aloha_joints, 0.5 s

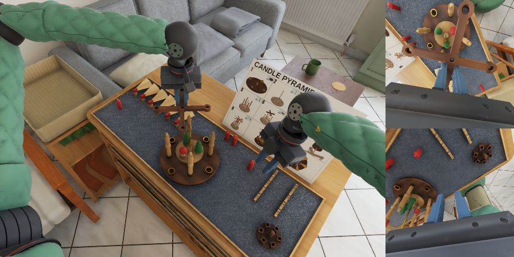R joints 137 37 -127 114 -42 74 84, 626 -117 988, -23 14 -96, -49 -87 -1, 24. L joints 128 49 -106 117 117 -91 108, 626 185 1039, 0 0 -100, -67 74 1, 13. Torso joints 452. Camera 245 -160 1566, 48 38 -79, 63 -77 2
[2.229, 0.848, -1.846, 2.051, 2.045, -1.587, 1.877, 0.12, 2.395, 0.651, -2.213, 1.984, -0.730, 1.292, 1.471, 0.22, 0.452]

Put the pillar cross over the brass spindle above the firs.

[2.193, 0.849, -1.863, 2.081, 2.005, -1.539, 1.895, 0.00, 2.396, 0.652, -2.213, 1.985, -0.729, 1.292, 1.471, 0.22, 0.452]
